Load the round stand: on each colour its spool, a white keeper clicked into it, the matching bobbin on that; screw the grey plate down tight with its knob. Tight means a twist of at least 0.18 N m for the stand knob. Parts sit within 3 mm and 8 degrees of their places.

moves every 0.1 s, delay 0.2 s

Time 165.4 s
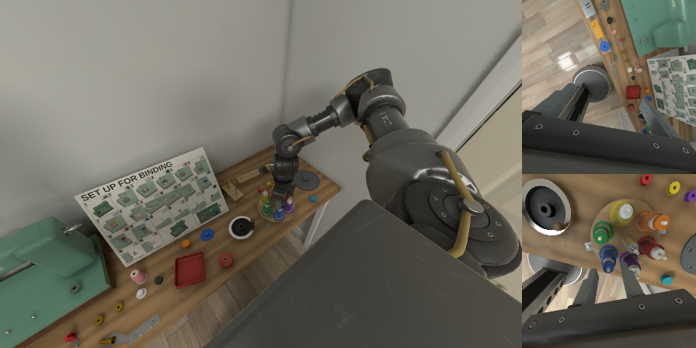C547 R517657358500600500537500593037e567553366 L392568249500600500499500600110e375487188

R474490545e475491505
R472502548e466498505
R473514548e462506505
R477527542
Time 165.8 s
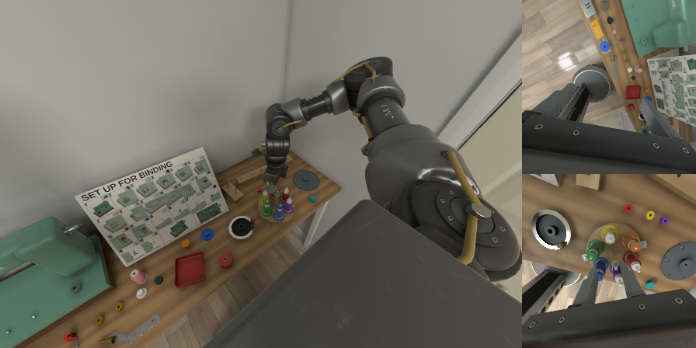C547 R510649372500600500537500593037e562548367 L392568249500600500499500600110e375487189

R481538535
R486547526
R491551517
R495547509
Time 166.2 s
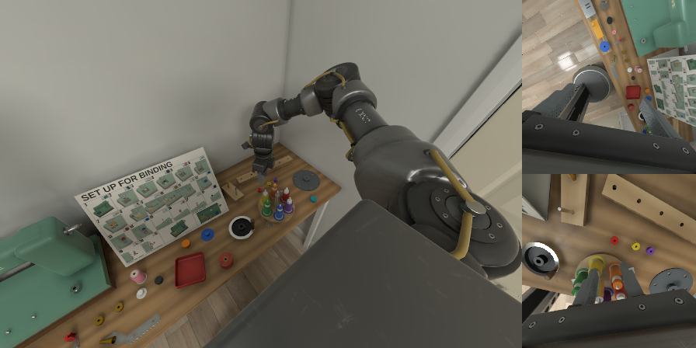C547 R500658389500600499537501593037e546554368 L392568249500600500499500600110e375487188

R499537504
R500523501
hold
hold
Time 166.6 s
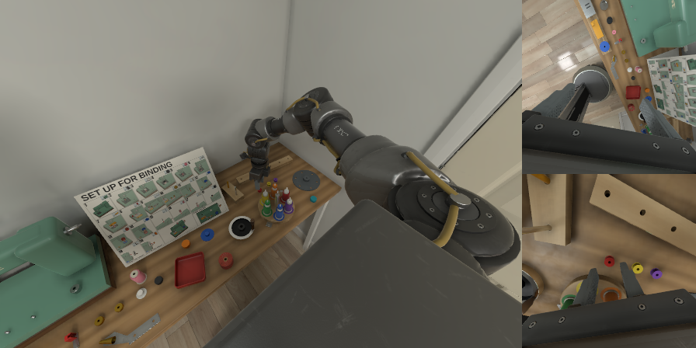C547 R497676394500600499537500593037e536567366 L392568249500600500499500600110e375487188

R501500500
hold
R500502500
R500507500
